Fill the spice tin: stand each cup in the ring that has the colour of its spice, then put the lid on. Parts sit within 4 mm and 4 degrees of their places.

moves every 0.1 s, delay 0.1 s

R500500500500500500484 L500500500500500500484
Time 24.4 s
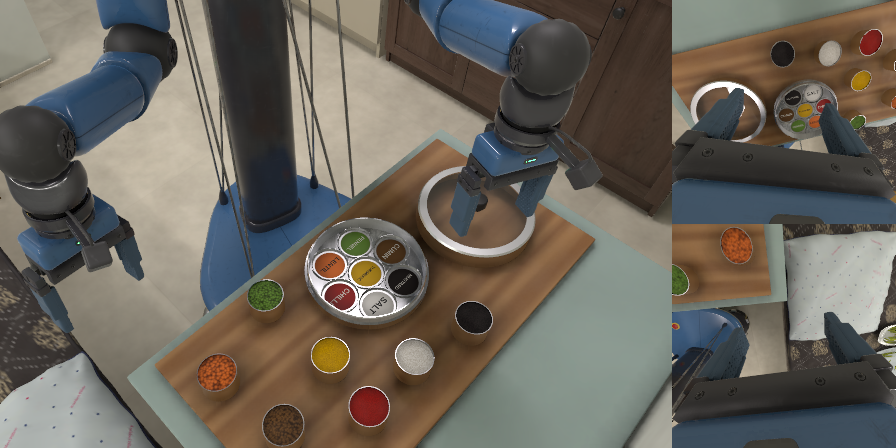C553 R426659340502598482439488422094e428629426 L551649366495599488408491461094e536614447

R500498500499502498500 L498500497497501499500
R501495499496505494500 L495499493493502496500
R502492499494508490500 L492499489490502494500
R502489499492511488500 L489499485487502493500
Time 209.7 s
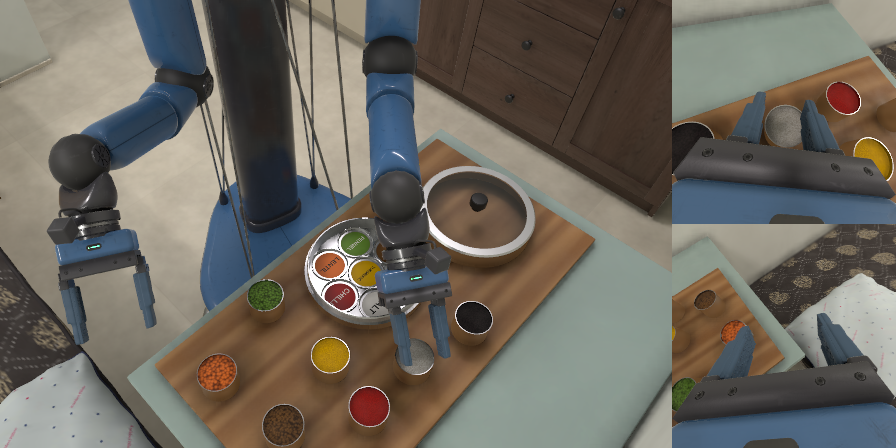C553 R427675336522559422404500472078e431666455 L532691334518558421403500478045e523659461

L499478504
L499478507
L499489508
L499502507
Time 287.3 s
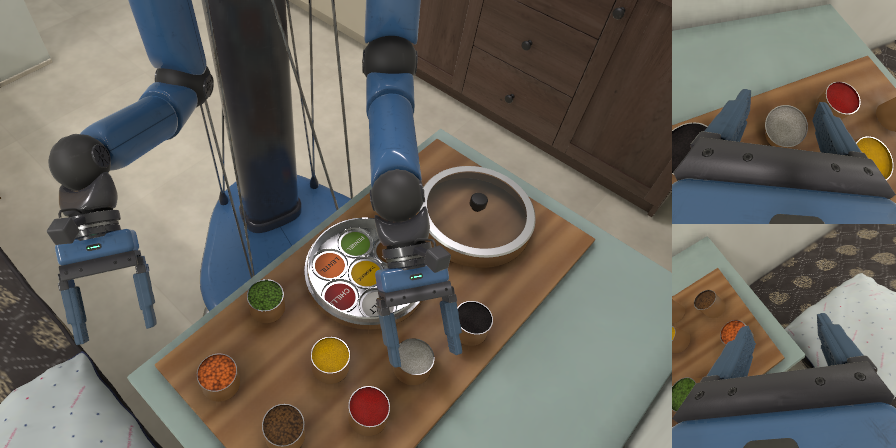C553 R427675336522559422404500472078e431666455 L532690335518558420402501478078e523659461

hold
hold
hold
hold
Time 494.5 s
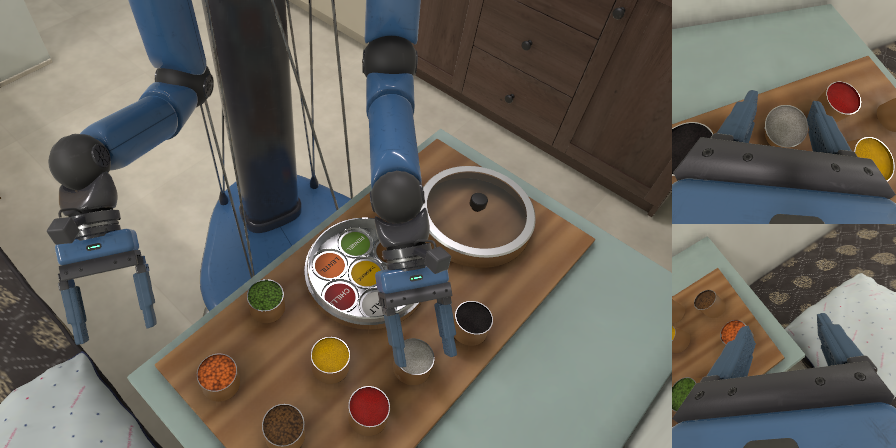C553 R427675336522559422404500472078e431666455 L532691335518558420402500478055e523659461

hold
hold
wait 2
L500492500
L499484501500500500533
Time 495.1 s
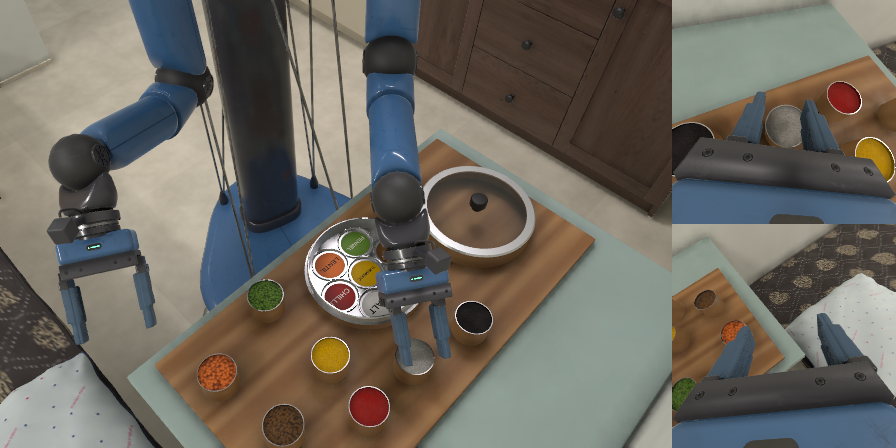C553 R427675336522559422404500472078e431666455 L532691334518558420402500478045e523659461

L499478504
L499478508
L499489508
L499501506
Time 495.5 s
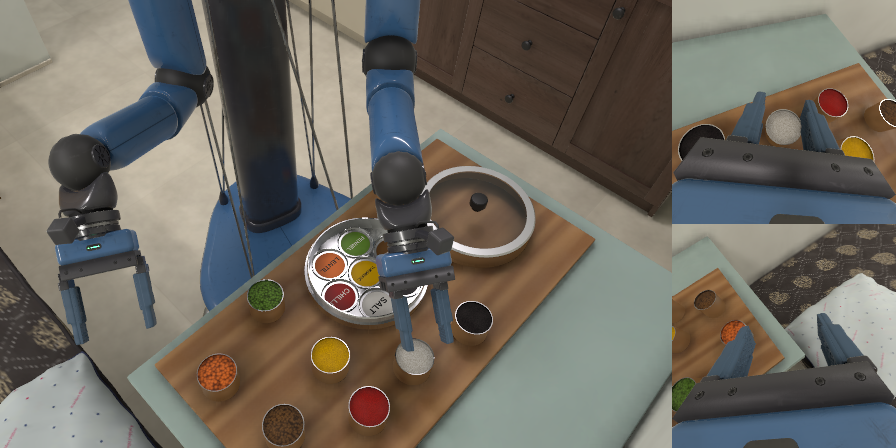C553 R427675336522559422404500472078e431666455 L531682337518558420402500478050e523659462

L499504503
hold
L500501500
hold
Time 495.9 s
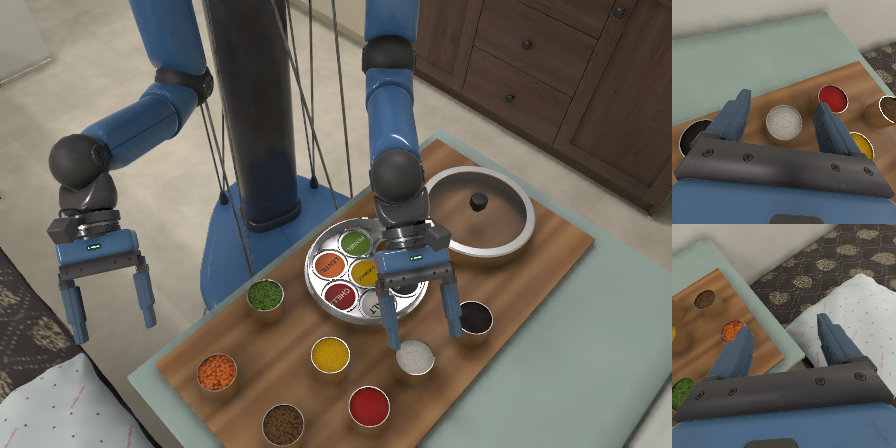C553 R427675336522559422404500472078e431666455 L531683338518558420402500478078e523660464

hold
hold
L501506497
L501512495
L501514494
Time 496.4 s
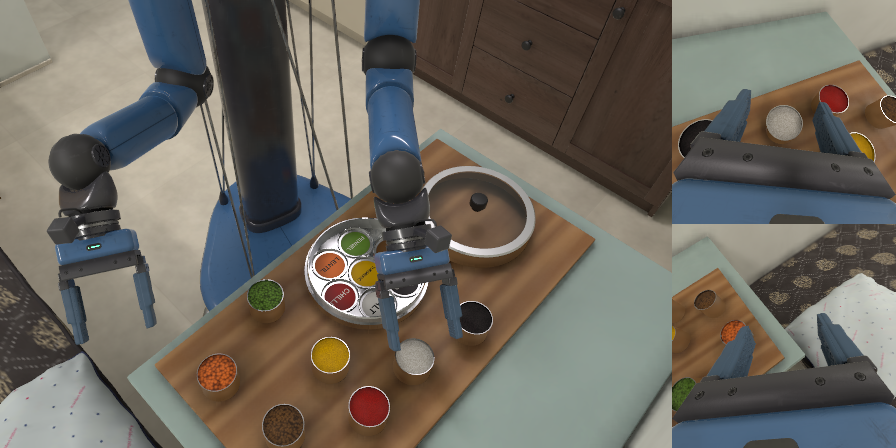C553 R427675336522559422404500472078e431666455 L531684337518558420402500478078e523660463

L501512494
L501509496
L500506498500500500467
L500503499
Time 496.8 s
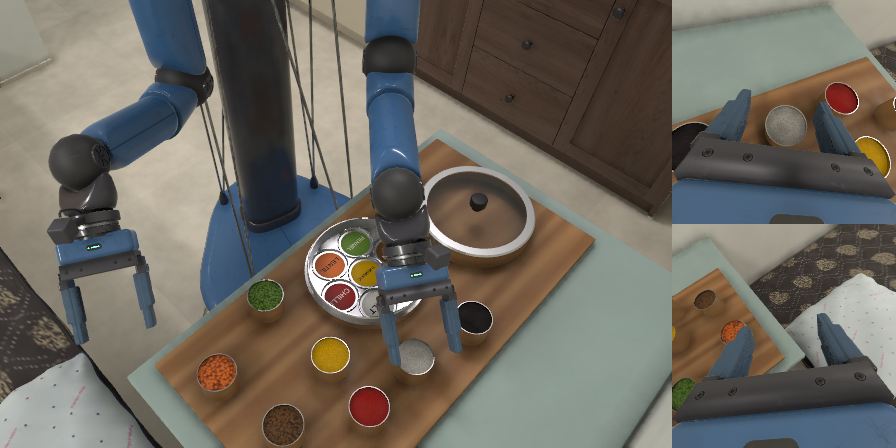C553 R427675336522559422404500472078e431666455 L532690335518558420402500478078e523659462

L500501499
hold
L500500500
hold
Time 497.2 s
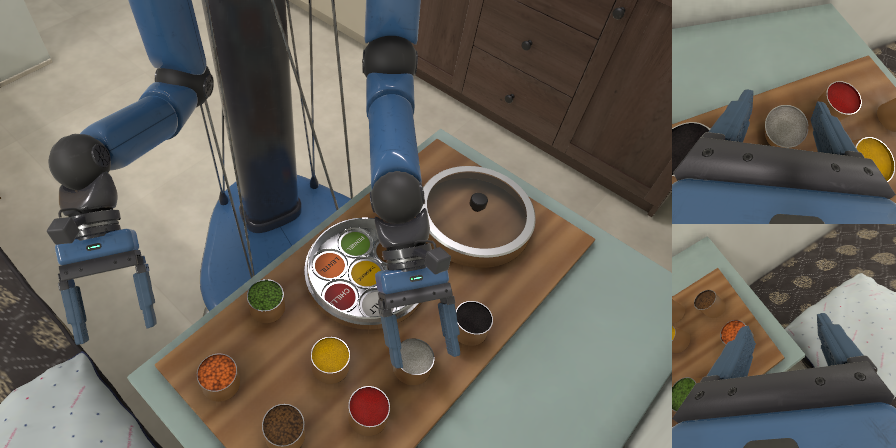C553 R427675336522559422404500472078e431666455 L532691334518558420402500478066e523659461

hold
hold
hold
L500492500
L500484501500500500533
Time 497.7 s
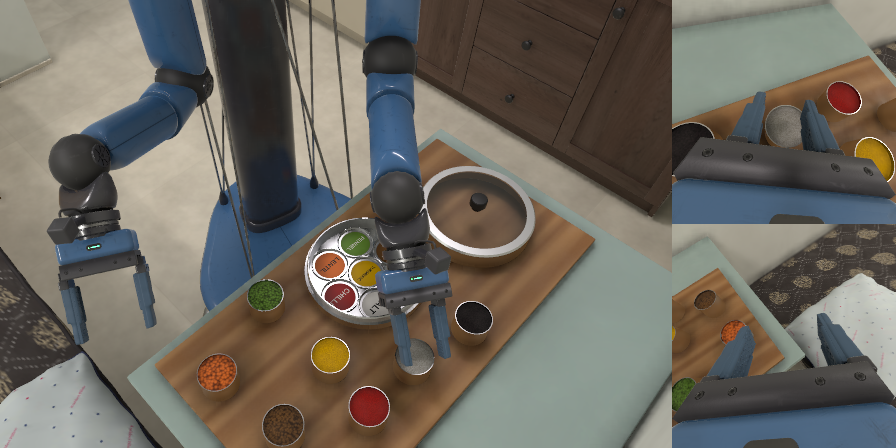C553 R427675336522559422404500472078e431666455 L532691334518558420402500478045e523659461

L499479504
L498479508
L498489508
L499501506
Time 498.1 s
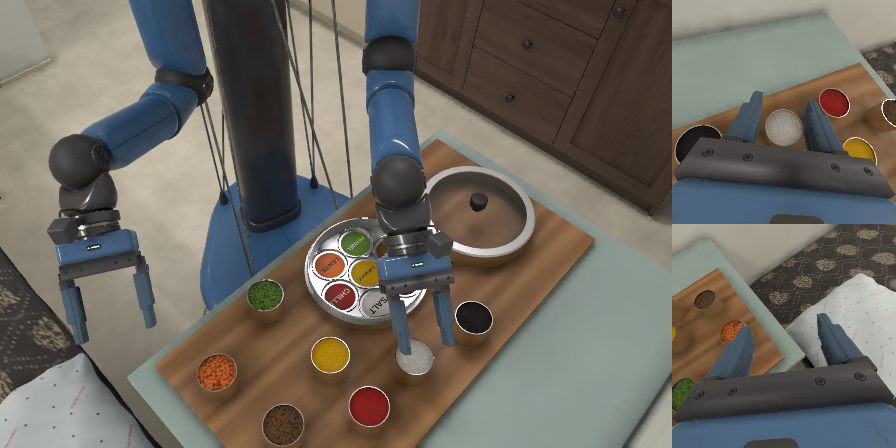C553 R427675336522559422404500472078e431666455 L531683336518558420402500478059e523659462

L500504503
hold
hold
L500506497
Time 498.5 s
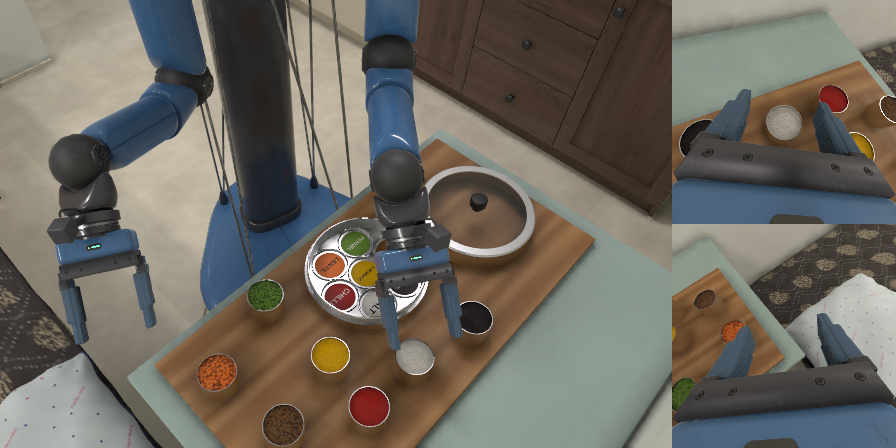C553 R427675336522559422404500472078e431666455 L531683338518558420402500478078e523660464

L501512495
L501514494
L501513494
L501509496
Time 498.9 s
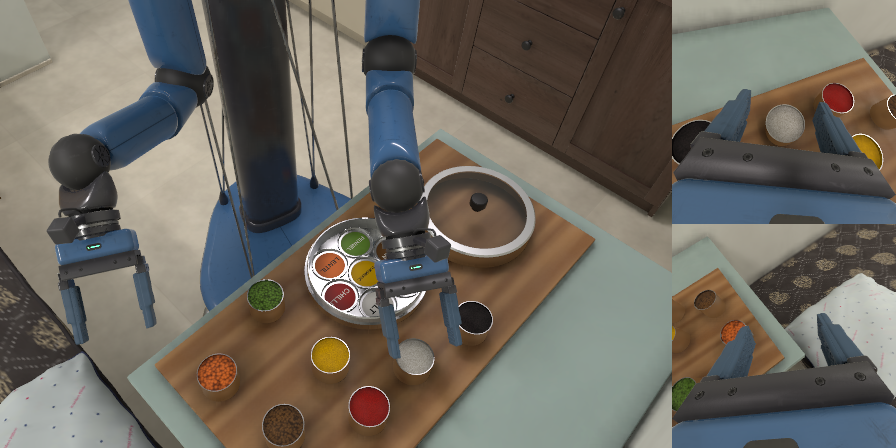C553 R427675336522559422404500472078e431666455 L531687336518558420402500478078e523659462

L501505498500500500467
L500503499
L500502499
hold
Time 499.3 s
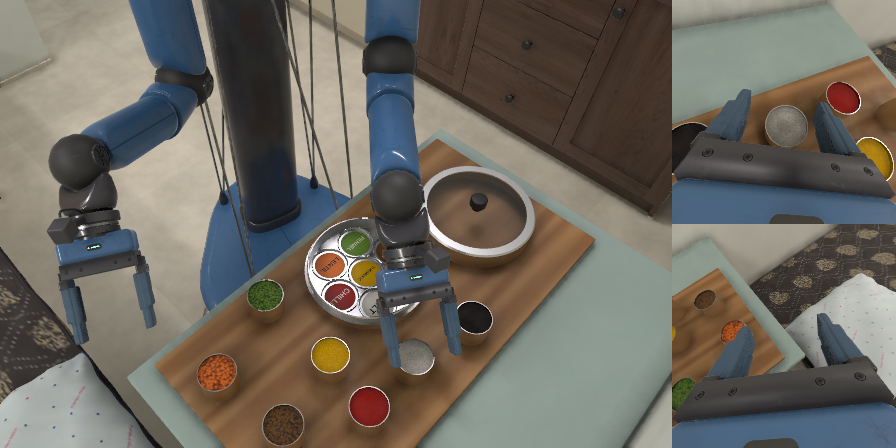C553 R427675336522559422404500472078e431666455 L532690335518558420402500478078e523659461

hold
hold
hold
hold
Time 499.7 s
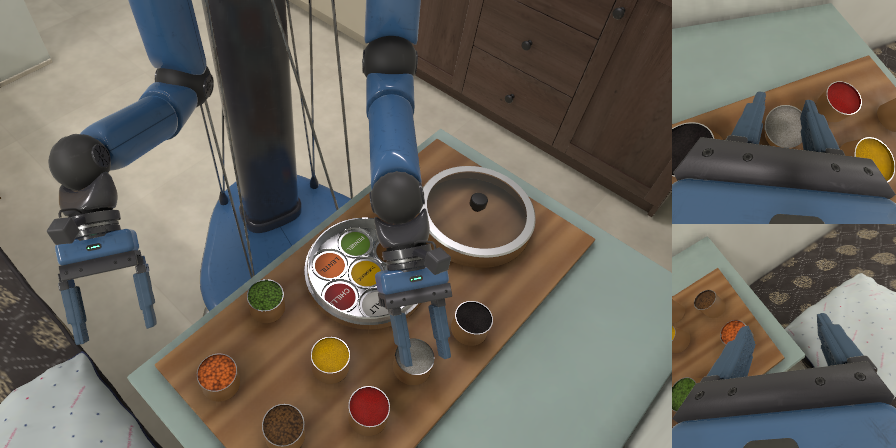C553 R427675336522559422404500472078e431666455 L532691334518558420402500478045e523659461

hold
L500492500
L500484501500500500533
L499479504
L498479508
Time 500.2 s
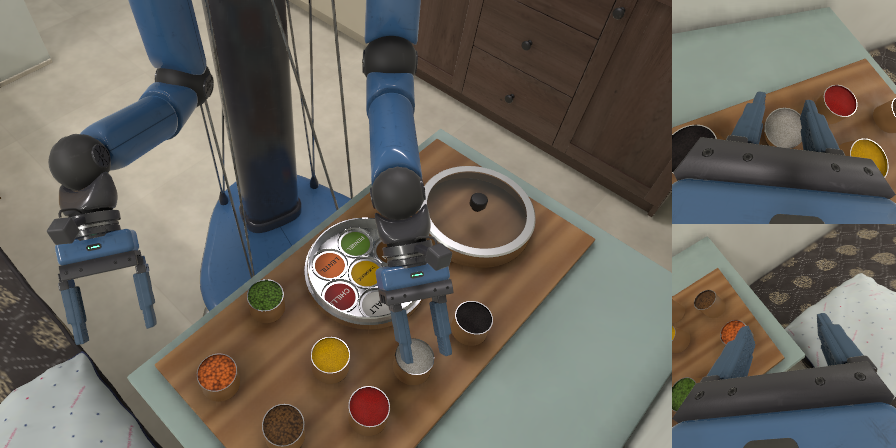C553 R427675336522559422404500472078e431666455 L532687334518558420402500478045e523659461

L499489508
L499501506
L500504503
hold
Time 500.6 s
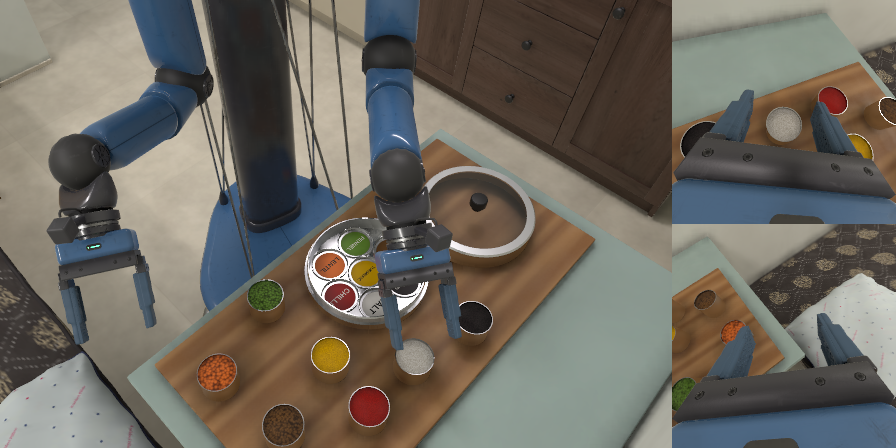C553 R427675336522559422404500472078e431666455 L531683338518558420402500478078e523660463

hold
hold
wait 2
L500506498
L500512495
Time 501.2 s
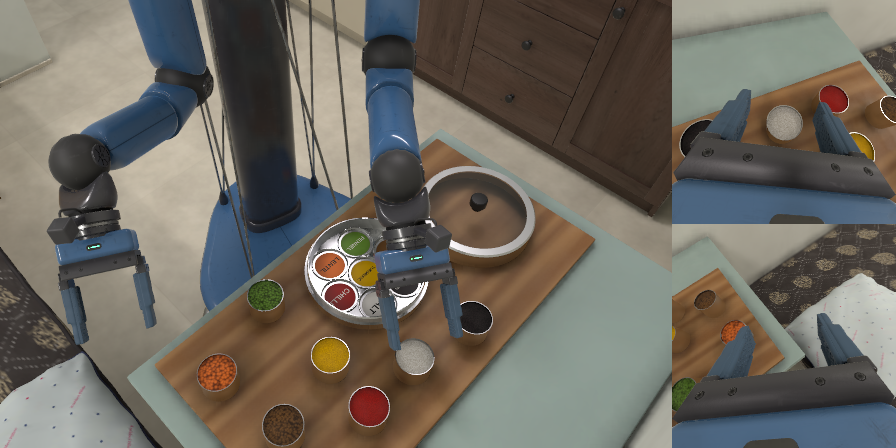C553 R427675336522559422404500472078e431666455 L531683338518558420402500478078e523660464

L501514494
L501512494
L501509496
L500506498500500500467
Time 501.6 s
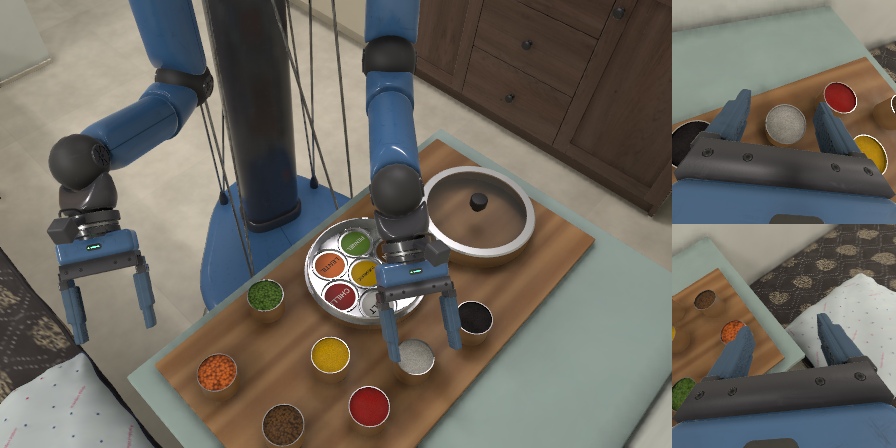C553 R427675336522559422404500472078e431666455 L532689335518558420402500478078e523659462

L500503499
L500502499
hold
hold
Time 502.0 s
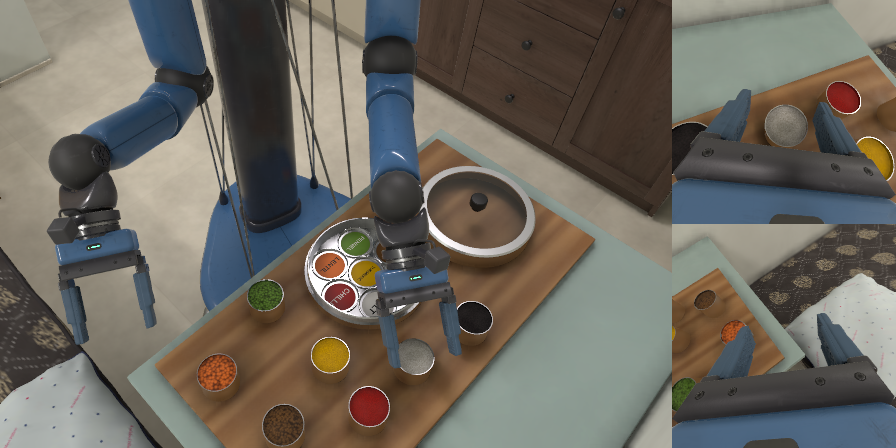C553 R427675336522559422404500472078e431666455 L532691335518558420402500478078e523659461

hold
hold
hold
hold
L500492500
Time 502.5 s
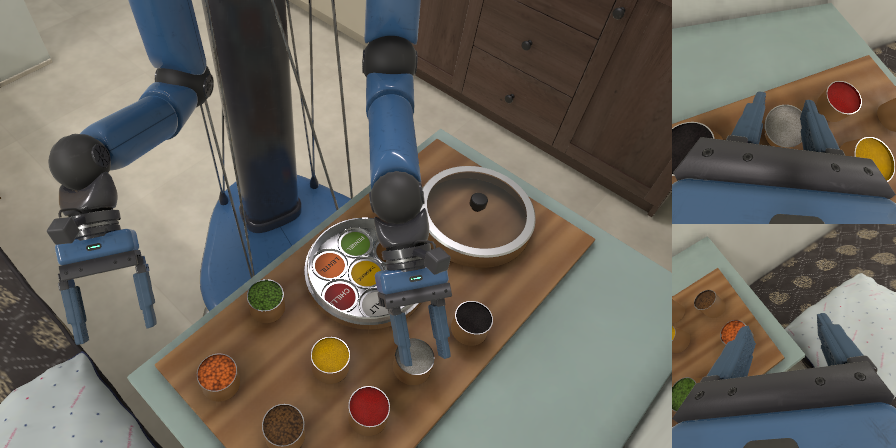C553 R427675336522559422404500472078e431666455 L532691334518558420402500478045e523659461

L500484501500500500533
L499479504
L499478508
L499489508
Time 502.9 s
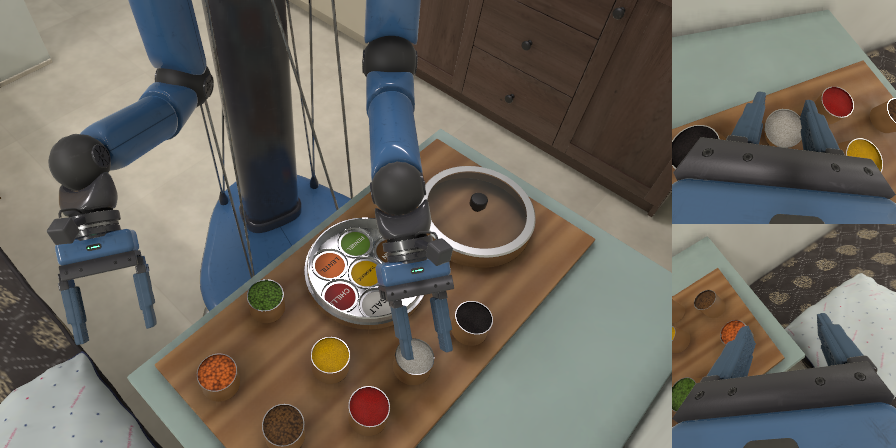C553 R427675336522559422404500472078e431666455 L532685335518558420402500478045e523659462

L499501506
L499504503
hold
hold
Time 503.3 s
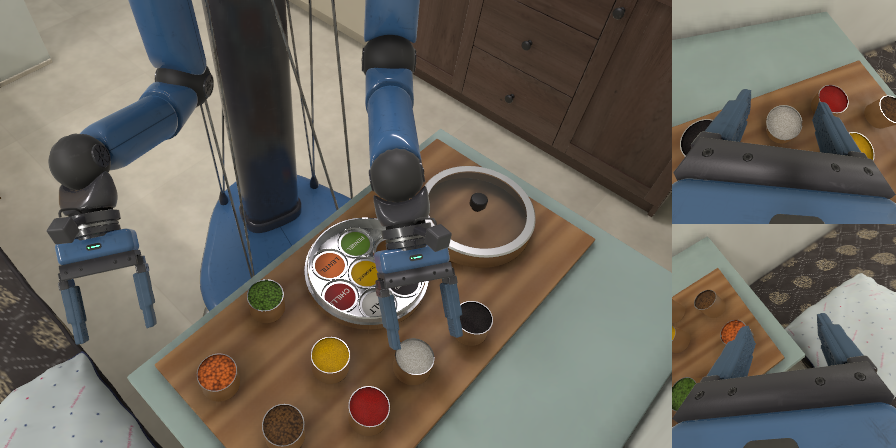C553 R427675336522559422404500472078e431666455 L531683338518558420402500478078e523660464

hold
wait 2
L501506497
L501513494
L501514494
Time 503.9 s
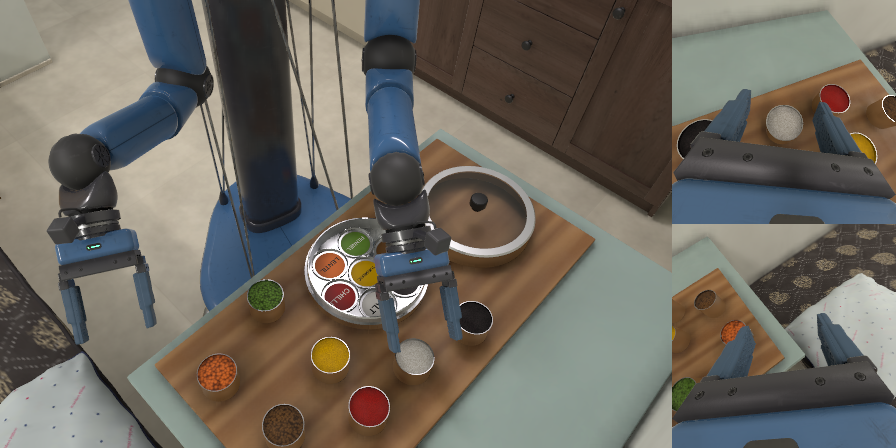C553 R427675336522559422404500472078e431666455 L531685337518558421402500478078e523660463

L501512495
L501509496
L501506497500500500467
L500503498
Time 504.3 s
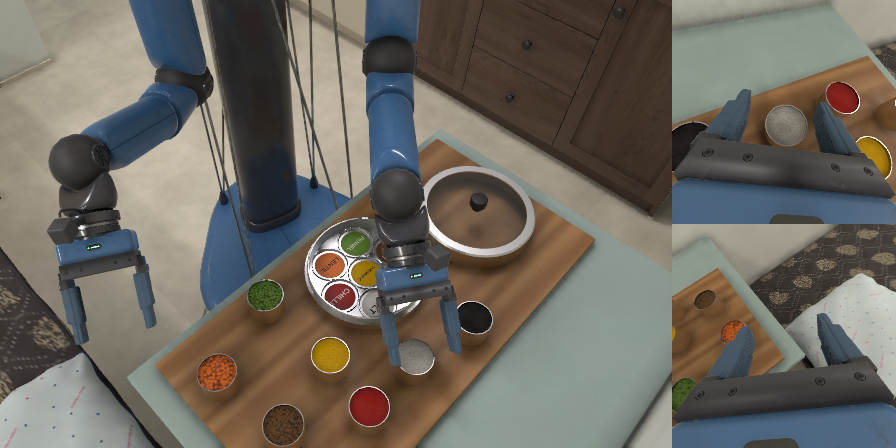C553 R427675336522559422404500472078e431666455 L532690335518558421402500478078e523659462

L500502500
hold
L500500500
hold
